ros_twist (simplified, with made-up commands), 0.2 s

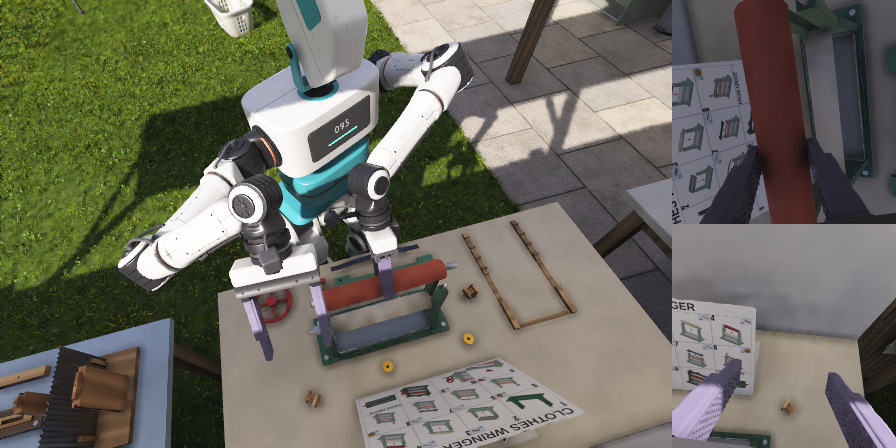R 482 -403 452, 53 -31 -79, -50 -86 0, 89. L 470 -176 317, 38 -19 -91, -81 42 -42, 47. Base. Camera 656 -399 1017, -46 30 -84, 66 75 -9

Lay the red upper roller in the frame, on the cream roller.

right_twist: {linear: {x: 0.000, y: 0.000, z: 0.000}, angular: {x: 0.00, y: 0.00, z: 0.00}}
right_gripper: {position: 0.089}
left_twist: {linear: {x: -0.009, y: -0.025, z: -0.096}, angular: {x: 0.00, y: 0.00, z: 0.00}}
left_gripper: {position: 0.037}
cmd_vel: {linear: {x: 0.000, y: 0.000}, angular: {z: 0.00}}
